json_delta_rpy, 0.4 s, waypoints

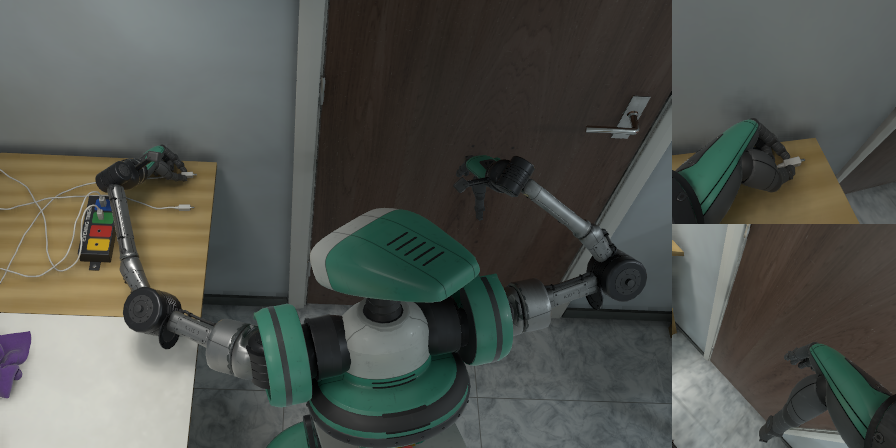R 397 -280 980, -1 1 -100, 100 0 -1, 96, tips 15 -12 123, 21 106 124, 4 106 125, -13 107 122, -28 104 102. L 710 321 797, -9 -64 -76, -99 15 -1, 0, tips 15 -35 124, 16 -58 125, 6 -43 71, -10 -41 64, -21 -39 58. Base. Camera -551 363 2500, 51 -18 -84, -24 -97 6

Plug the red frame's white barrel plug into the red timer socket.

{"right": {"position": {"x": -0.2, "y": 0.0, "z": 0.3}}, "left": {"position": {"x": -5.7, "y": 37.3, "z": 57.1}, "rotation": {"roll": 10.2, "pitch": -2.0, "yaw": -0.7}, "thumb": {"thumb_x": 0.4, "thumb_y": -6.7, "thumb_z": -1.6}, "index": {"index_x": 1.1, "index_y": 4.9, "index_z": -1.8}, "middle": {"middle_x": 0.0, "middle_y": 0.0, "middle_z": -3.0}, "ring": {"ring_x": 0.0, "ring_y": -0.1, "ring_z": -3.9}, "little": {"little_x": 0.0, "little_y": -0.5, "little_z": -2.8}}}
